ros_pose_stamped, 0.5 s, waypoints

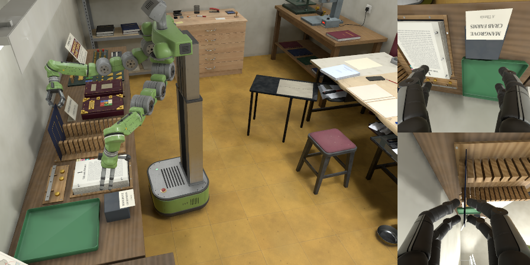R 725 -17 206, 7 70 -71, -99 10 0, 11, tips 18 -14 146, 18 13 146, -18 14 146, -18 -14 147. L 485 700 200, 28 -19 -94, 13 98 -16, 126, tips 18 74 147, 18 -74 147, -18 -74 147, -18 74 147. Base. Camera 402 1860 1208, -24 -77 -58, -95 31 -1
right_pose: {position: {x: 0.7249, y: -0.0168, z: 0.2062}, orientation: {x: -0.620, y: 0.686, z: 0.256, w: 0.284}}
right_gripper: {position: 0.0113}
right_thumb: {thumb_x: 0.0184, thumb_y: -0.0141, thumb_z: 0.1463}
right_index: {index_x: 0.0184, index_y: 0.0132, index_z: 0.1461}
right_middle: {middle_x: -0.0184, middle_y: 0.0137, middle_z: 0.1463}
right_ring: {ring_x: -0.0184, ring_y: -0.0143, ring_z: 0.1468}
left_pose: {position: {x: 0.4846, y: 0.7004, z: 0.1997}, orientation: {x: 0.052, y: 0.984, z: -0.087, w: 0.146}}
left_gripper: {position: 0.1261}
left_thumb: {thumb_x: 0.0184, thumb_y: 0.0740, thumb_z: 0.1466}
left_index: {index_x: 0.0184, index_y: -0.0741, index_z: 0.1465}
left_middle: {middle_x: -0.0184, middle_y: -0.0741, middle_z: 0.1465}
left_ring: {ring_x: -0.0184, ring_y: 0.0740, ring_z: 0.1466}
base: {forward: 0.0000, left: 0.0000, turn_left: 0.000}

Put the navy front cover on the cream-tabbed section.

right_pose: {position: {x: 0.7275, y: 0.0070, z: 0.2036}, orientation: {x: -0.619, y: 0.686, z: 0.256, w: 0.285}}
right_thumb: {thumb_x: 0.0184, thumb_y: -0.0142, thumb_z: 0.1463}
right_index: {index_x: 0.0184, index_y: 0.0134, index_z: 0.1461}
right_middle: {middle_x: -0.0184, middle_y: 0.0130, middle_z: 0.1455}
right_ring: {ring_x: -0.0184, ring_y: -0.0146, ring_z: 0.1469}
left_pose: {position: {x: 0.4846, y: 0.7004, z: 0.1999}, orientation: {x: 0.052, y: 0.984, z: -0.088, w: 0.147}}
left_ring: {ring_x: -0.0184, ring_y: 0.0741, ring_z: 0.1465}
